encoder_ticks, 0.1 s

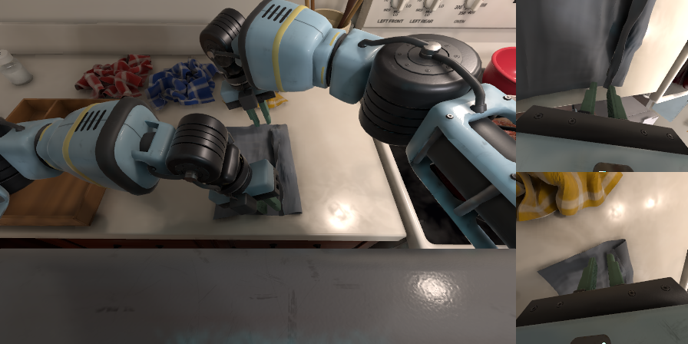R joints 110 -8 -100 48 -94 98 -124, 568 -10 956, 0 -33 -95, 0 -95 33, 19. L joints 93 29 -86 126 -108 67 -84, 336 -22 946, 0 -49 -87, 0 -87 49, 19. Torso joints 458. Base. Head 0 57. Camera 151 0 1360, 54 0 -84, 0 -100 0
3299,1960,913,2599,974,3167,635,19,3103,2376,1073,3481,820,2806,1093,19,458,0,0,2048,2048,2700

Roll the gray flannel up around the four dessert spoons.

3308,1976,937,2633,982,3146,656,19,3138,2377,1079,3484,868,2858,1096,19,458,0,0,2048,2048,2700
